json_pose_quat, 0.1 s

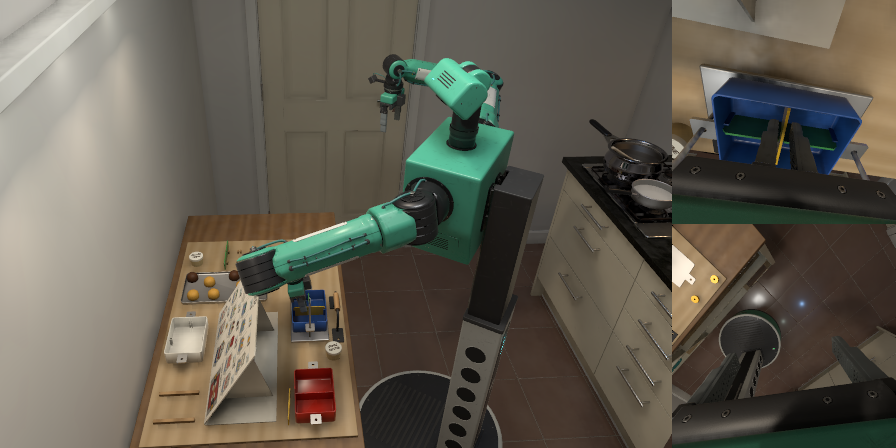R 432 -402 453, 0 0 -100, 0 -100 0, 110. L 415 239 67, -17 -12 -98, 55 -83 0, 14. Base. Camera -292 1341 1308, 39 -72 -57, -87 -49 2
{"right": {"position": [0.432, -0.402, 0.453], "rotation": [0.000, 1.000, 0.000, -0.001], "gripper": 0.110}, "left": {"position": [0.415, 0.239, 0.067], "rotation": [0.031, 0.952, 0.288, -0.100], "gripper": 0.014}, "base": [0.000, 0.000, 0.000]}

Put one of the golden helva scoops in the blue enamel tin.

{"right": {"rotation": [0.001, 1.000, 0.000, -0.001]}, "left": {"position": [0.415, 0.246, 0.111], "rotation": [0.030, 0.952, 0.288, -0.099]}}
